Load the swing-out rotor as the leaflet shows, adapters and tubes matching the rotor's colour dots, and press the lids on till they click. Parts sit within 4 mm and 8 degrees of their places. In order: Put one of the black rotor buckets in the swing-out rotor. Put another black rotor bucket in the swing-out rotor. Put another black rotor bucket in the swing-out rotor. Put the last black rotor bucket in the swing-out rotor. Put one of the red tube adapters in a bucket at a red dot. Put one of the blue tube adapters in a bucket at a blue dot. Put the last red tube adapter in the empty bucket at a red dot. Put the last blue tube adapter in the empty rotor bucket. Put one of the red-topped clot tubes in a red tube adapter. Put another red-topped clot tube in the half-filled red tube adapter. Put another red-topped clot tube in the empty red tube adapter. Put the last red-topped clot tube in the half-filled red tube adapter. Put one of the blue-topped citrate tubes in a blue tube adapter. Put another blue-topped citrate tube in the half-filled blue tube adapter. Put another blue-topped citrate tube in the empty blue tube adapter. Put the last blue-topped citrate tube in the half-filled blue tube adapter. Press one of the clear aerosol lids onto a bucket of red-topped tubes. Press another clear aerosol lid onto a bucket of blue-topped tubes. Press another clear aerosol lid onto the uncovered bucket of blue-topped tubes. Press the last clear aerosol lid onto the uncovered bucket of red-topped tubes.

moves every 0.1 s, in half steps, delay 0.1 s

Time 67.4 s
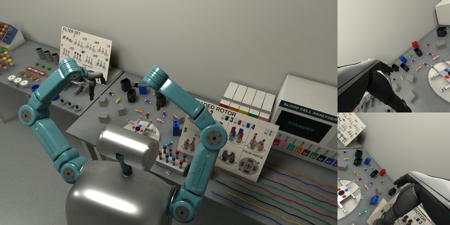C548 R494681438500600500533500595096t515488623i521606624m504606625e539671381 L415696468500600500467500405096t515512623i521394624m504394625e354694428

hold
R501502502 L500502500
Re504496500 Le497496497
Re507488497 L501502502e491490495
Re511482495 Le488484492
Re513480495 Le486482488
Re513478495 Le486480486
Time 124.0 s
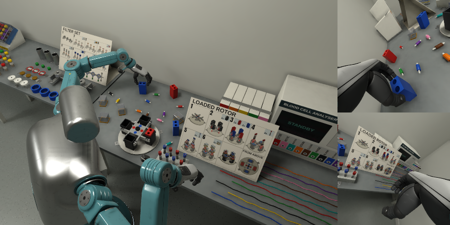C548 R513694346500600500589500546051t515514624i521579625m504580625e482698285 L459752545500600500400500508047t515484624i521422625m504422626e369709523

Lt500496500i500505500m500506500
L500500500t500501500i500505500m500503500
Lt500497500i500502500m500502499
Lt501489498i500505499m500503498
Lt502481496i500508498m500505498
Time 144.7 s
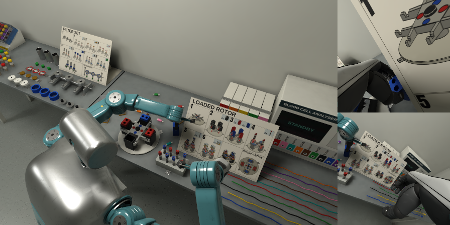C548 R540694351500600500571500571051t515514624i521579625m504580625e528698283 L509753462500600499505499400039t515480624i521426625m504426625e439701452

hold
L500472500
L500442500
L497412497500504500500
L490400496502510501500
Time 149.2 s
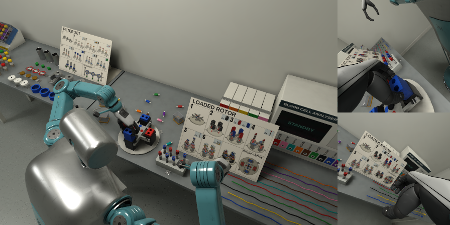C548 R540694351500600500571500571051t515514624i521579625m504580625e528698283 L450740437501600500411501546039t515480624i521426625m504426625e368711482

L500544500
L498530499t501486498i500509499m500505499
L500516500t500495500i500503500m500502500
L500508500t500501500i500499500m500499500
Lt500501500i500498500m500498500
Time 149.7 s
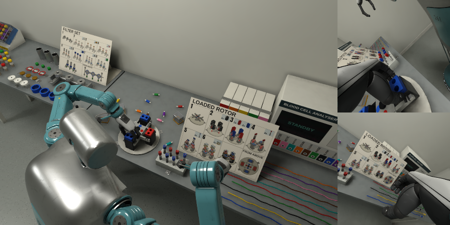C548 R539694351500600500571500571051t515514624i521579625m504580625e528698283 L450747437502600500411502546041t515482625i521426625m504426625e367714481

Lt500501499m500497500
Lt500501500i500497500m500496501
Lt500503500i500496500m500494501
Lt500503500m500493501
Lt500502500m500497500
L500484500e503486500
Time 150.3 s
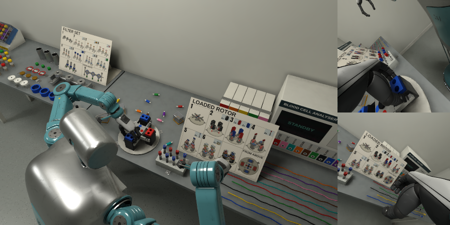C548 R540694351500600500571500571051t515514624i521579625m504580625e528698283 L450748437501600500411501546050t515486624i521421625m504420625e367714481

L503458500t500498500i500501500e510476501
L519450493500490500500t500493500i500506500m500506500e529470504
L541464483500476500500t500487500i500512500m500512500
L575482472499456502500t500488500i500512500m500512500
L604490461499440502500t500491500i500505500m500507500
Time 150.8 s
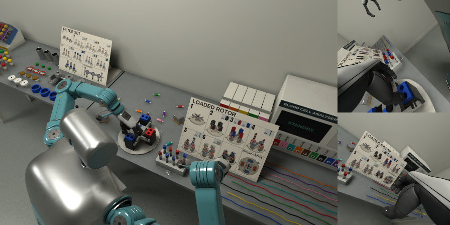C548 R539694351500600500571500571051t515514624i521579625m504580625e528698283 L454740435501600501408501539039t515480624i521427625m504425625e373709482

L622494452500430500500t500497500i500504500m500505500
L629496451501426498500m500501500
L627496452500426497500t501494498i500507498m500503499
L624496452500428497500t500497499i500502499e649462415
L605498459498438499500t501492498i500505499m500503499e620466411
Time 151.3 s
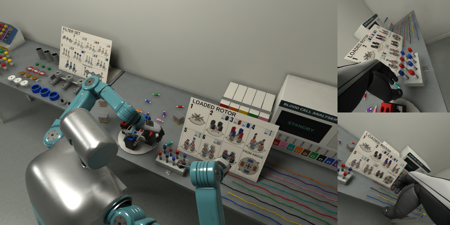C548 R540694351500600500571500571051t515514624i521579625m504580625e528698284 L488738422500600500404500473019t515470624i521438625m504434625e420696469

L580498469501454498500t500500501i500499500m500500501
L547498483501472498500t500494499i500504499m500502500
L519502493t499505501i500496501m500499501
hold
hold
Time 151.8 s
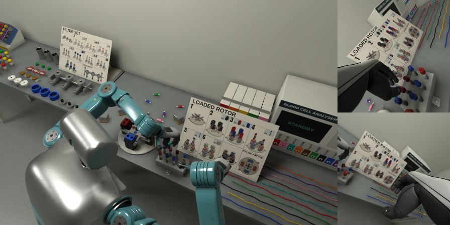C548 R540694351500600500571500571051t515514624i521579625m504580625e528698283 L502737416500600500416500446013t515466623i521439624m504436625e432693457

hold
L499518502498498499500
L499534504
L499542504
L499538502t500498500i500502500m500503500
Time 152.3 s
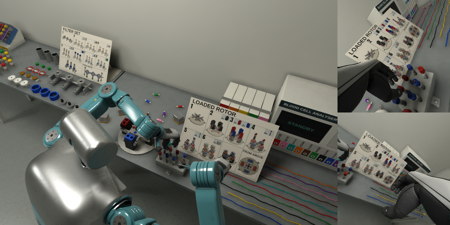C548 R540694351500600500571500571051t515514624i521579625m504580625e528698283 L502742417501600499416500445021t515471624i521435625m504435625e432697459

L498528499t500496500i500504500m500505500
L500514500i500505500m500506500
Lt500496500i500505500m500506500
Li500505500m500506500
Lt500497500i500505500m500506499
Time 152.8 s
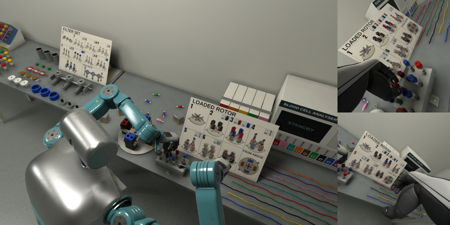C548 R540694351500600500571500571051t515514624i521579625m504580625e528698283 L502747417501600499416500445011t515467624i521441625m504441626e432699459

Lt500501500m500500499
Lt501494499i500503499m500502499
Lt501487496i500505497m501503498
hold
L500486500i500506497m501505498
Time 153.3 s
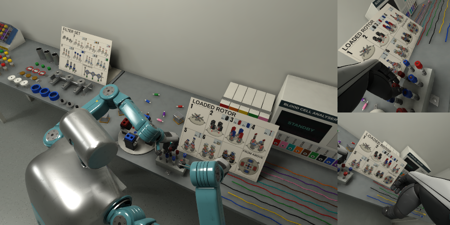C548 R540694351500600500571500571051t515514624i521579625m504580625e528698283 L502747417501600499416500445008t515466624i521443625m504443625e432699459

L500462500i499507498m500506498
L500434500
L500408500e493448486
L496396502
L489392506503500500500
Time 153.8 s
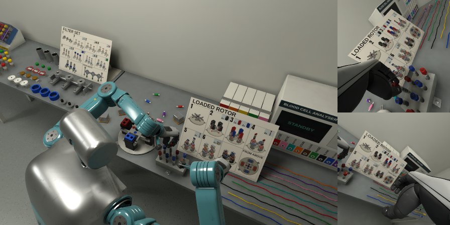C548 R540694351500600500571500571051t515514624i521579625m504580625e528698283 L502731417501600499416500445007t515466624i521443625m504443626e431689457

L472406523
L449428543
L429460563501500498500
L414492574t500489497e412506564
L411514577503500500500t500487496i500508497e404516564
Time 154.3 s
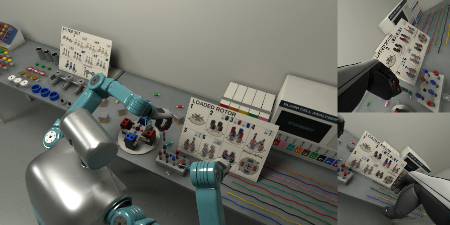C548 R540694351500600500571500571051t515514624i521579625m504580625e528698283 L490713427502600501416502445007t515466624i521443625m504443626e416684466

L417520571t500486495i500509497m501506497
L437524554t501485495m501507497
L464534532
L487530512t500488496i499507497m500506497
L497516503t500490497i499505498m500506498
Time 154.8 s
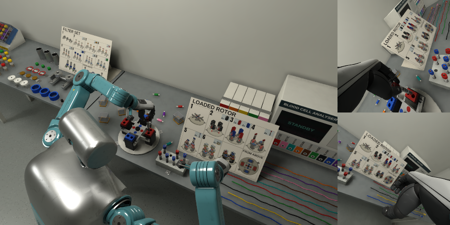C548 R539694351500600500571500571051t515514624i521579625m504580625e528698283 L474719441502600502416503445006t516465624i522444625m504443626e400690475

hold
L500500500
hold
L500500500503500500500
L501504498507500501500
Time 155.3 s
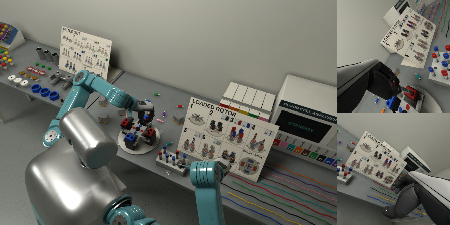C548 R540694351500600500571500571051t515514624i521579625m504580625e528698283 L474721442502600502416502445007t516465624i522444625m504443626e400691476

L503508497511500502500
L503516497
L501526498
L500538500
L502548501501500498500
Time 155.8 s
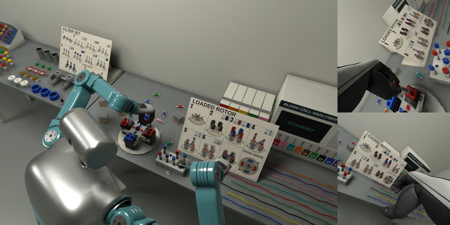C548 R540694351500600500571500571051t515514624i521579625m504580625e528698283 L474725441501600508416505445007t516465624i522444625m504443626e402692476

L502558501
L500562500e498526509
L499552502
L500536500t500492498i499504499m500504498
L500520500t500497499i500501499m500502499
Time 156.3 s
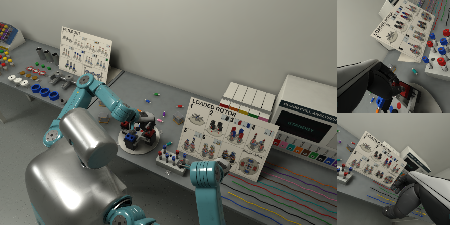C548 R540694351500600500571500571051t515514624i521579625m504580625e528698283 L474739442501600508416506446007t516465624i522444625m504443626e402699478

Lt500501500i500499500m500499500
Lt500501500i500499500m500499500
Lt500502500i500498500m500498500
Lt500502500i500498500m500497500
Lt500506500i500494500m500493500
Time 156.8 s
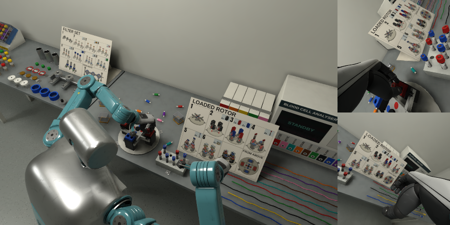C548 R540694351500600500571500571051t515514624i521579625m504580625e528698283 L474741442501600508416506446011t515468624i522442625m503441626e402699478

Lt500505500i500494500m501493499
Lt500502500m501496499
hold
L500490500
L500468500
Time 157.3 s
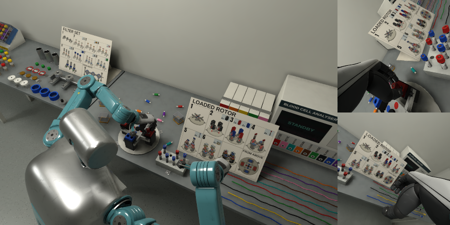C548 R540694351500600500571500571051t515514624i521579625m504580625e528698283 L474741442501600508416506446022t515472624i522435625m504435625e402699478

L507456495
L519462485499500502500
L540478469
L565498450497500500500
L582512437494500500500e588494455
